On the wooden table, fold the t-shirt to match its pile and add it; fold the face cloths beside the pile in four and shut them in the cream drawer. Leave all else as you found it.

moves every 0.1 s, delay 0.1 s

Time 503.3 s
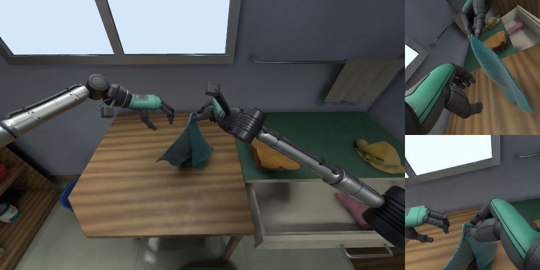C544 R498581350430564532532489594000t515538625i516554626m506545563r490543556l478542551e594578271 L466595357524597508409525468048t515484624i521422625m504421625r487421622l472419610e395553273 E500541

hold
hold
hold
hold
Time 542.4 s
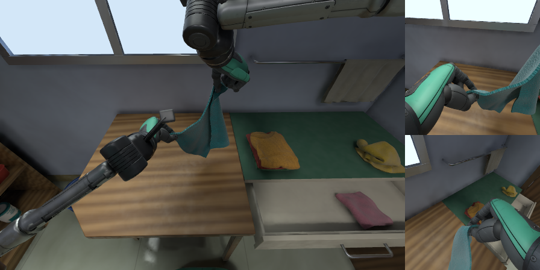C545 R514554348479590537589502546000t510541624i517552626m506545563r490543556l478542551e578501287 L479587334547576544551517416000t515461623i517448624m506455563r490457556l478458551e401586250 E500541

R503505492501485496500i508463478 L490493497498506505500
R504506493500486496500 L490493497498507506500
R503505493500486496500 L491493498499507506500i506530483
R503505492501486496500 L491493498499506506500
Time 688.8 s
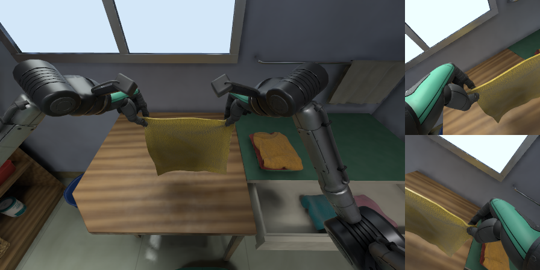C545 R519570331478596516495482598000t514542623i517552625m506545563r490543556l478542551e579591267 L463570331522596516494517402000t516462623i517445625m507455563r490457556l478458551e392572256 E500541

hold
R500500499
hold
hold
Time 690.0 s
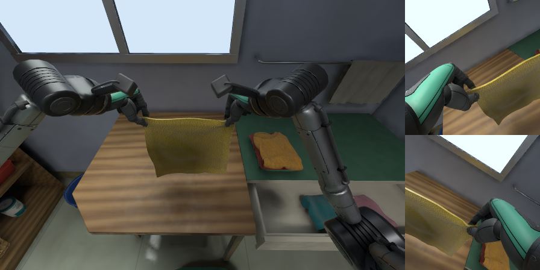C545 R519570331478596516495482598000t514542623i517552625m506545563r490543556l478542551e579591266 L463570331522596516494517402000t516462623i517445625m507455563r490457556l478458551e392572256 E500541

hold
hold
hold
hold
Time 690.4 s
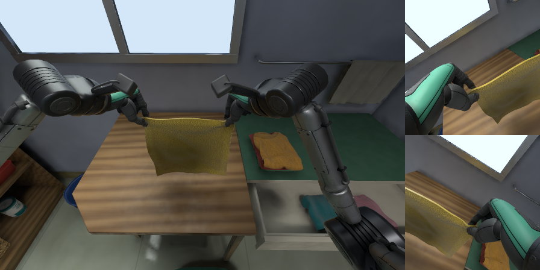C545 R519570331478596516495482598000t514542623i517552625m506545563r490543556l478542551e579591266 L463570331522596516494517402000t516462623i517445625m507455563r490457556l478458551e392572256 E500541

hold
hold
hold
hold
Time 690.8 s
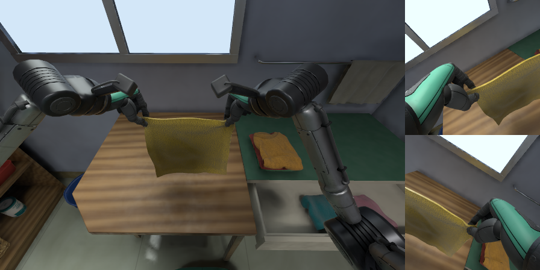C545 R519570331478596516495482598000t514542623i517552625m506545563r490543556l478542551e579591266 L463570331522596516494517402000t516462623i517445625m507455563r490457556l478458551e392572256 E500541

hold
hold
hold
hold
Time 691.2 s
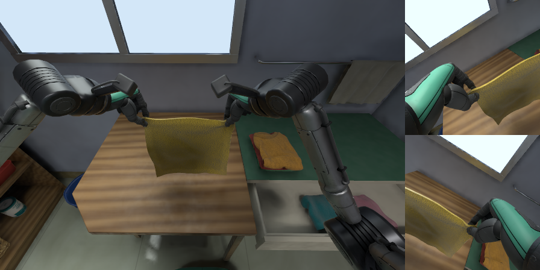C545 R519570331478596516495482598000t514542623i517552625m506545563r490543556l478542551e579591266 L463570331522596516494517402000t516462623i517445625m507455563r490457556l478458551e392572256 E500541

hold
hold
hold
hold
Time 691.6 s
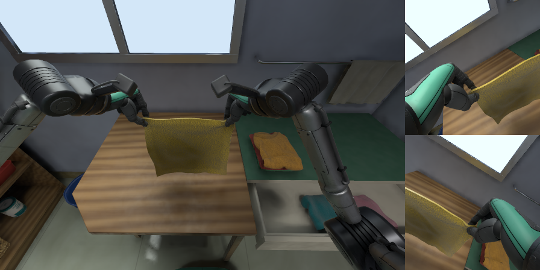C545 R519570331478596516495482598000t514542623i517552625m506545563r490543556l478542551e579591266 L463570331522596516494517402000t516462623i517445625m507455563r490457556l478458551e392572256 E500541

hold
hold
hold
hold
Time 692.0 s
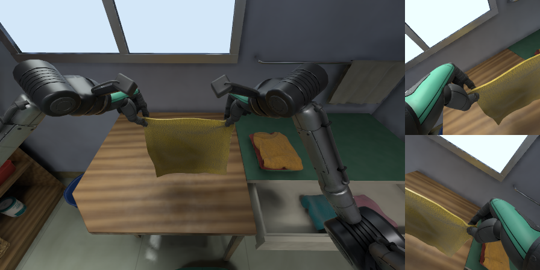C545 R519570331478596516495482598000t514542623i517552625m506545563r490543556l478542551e579591266 L463570331522596516494517402000t516462623i517445625m507455563r490457556l478458551e392572256 E500541

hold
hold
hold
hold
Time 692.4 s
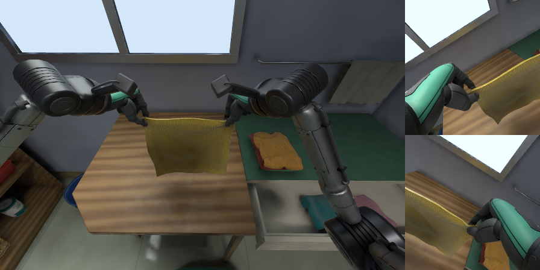C545 R519570331478596516495482598000t514542623i517552625m506545563r490543556l478542551e579591266 L463570331522596516494517402000t516462623i517445625m507455563r490457556l478458551e392572256 E500541

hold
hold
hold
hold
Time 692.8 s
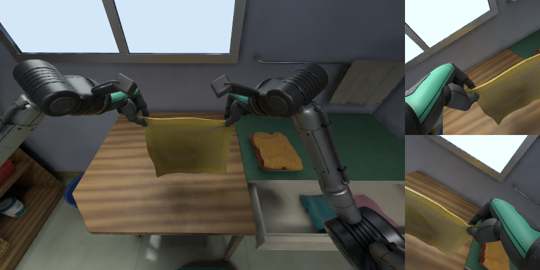C545 R519570331478596516495482598000t514542623i517552625m506545563r490543556l478542551e579591266 L463570331522596516494517402000t516462623i517445625m507455563r490457556l478458551e392572256 E500541

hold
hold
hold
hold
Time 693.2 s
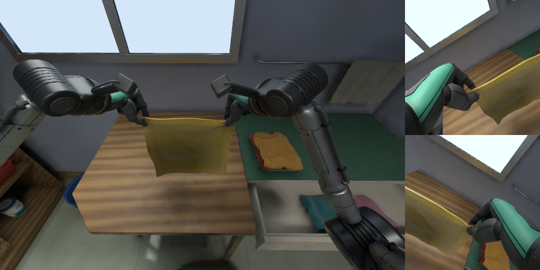C545 R519570331478596516495482598000t514542623i517552625m506545563r490543556l478542551e579591266 L463570331522596516494517402000t516462623i517445625m507455563r490457556l478458551e392572256 E500541

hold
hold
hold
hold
